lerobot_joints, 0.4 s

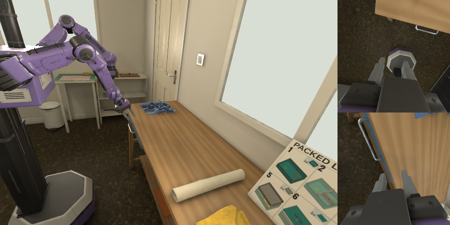R joints 116 -8 29 91 -90 -38 32, 572 -35 846, 51 -4 -86, 85 -9 51, 40. L joints 148 25 18 109 -24 -60 49, 481 236 996, 0 0 -100, 4 -100 0, 44. Torso joints 772. Base. Camera 391 -1013 1357, 40 81 -43, 91 -40 9
{"right_j1.pos": 116.0, "right_j2.pos": -8.3, "right_j3.pos": 29.0, "right_j4.pos": 91.0, "right_j5.pos": -90.2, "right_j6.pos": -37.8, "right_j7.pos": 32.4, "right_grip.pos": 43, "left_j1.pos": 147.7, "left_j2.pos": 24.5, "left_j3.pos": 17.7, "left_j4.pos": 109.1, "left_j5.pos": -24.0, "left_j6.pos": -59.6, "left_j7.pos": 49.0, "left_grip.pos": 47, "t1.pos": 771.6, "forward.pos": 0.0, "left.pos": 0.0, "turn_left.pos": 0.0}

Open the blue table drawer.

{"right_j1.pos": 92.3, "right_j2.pos": -15.1, "right_j3.pos": 32.8, "right_j4.pos": 82.3, "right_j5.pos": -121.2, "right_j6.pos": -65.7, "right_j7.pos": 66.8, "right_grip.pos": 43, "left_j1.pos": 143.1, "left_j2.pos": 31.0, "left_j3.pos": 19.0, "left_j4.pos": 109.3, "left_j5.pos": -33.4, "left_j6.pos": -59.1, "left_j7.pos": 31.8, "left_grip.pos": 47, "t1.pos": 770.9, "forward.pos": -0.1, "left.pos": 0.0, "turn_left.pos": 0.0}
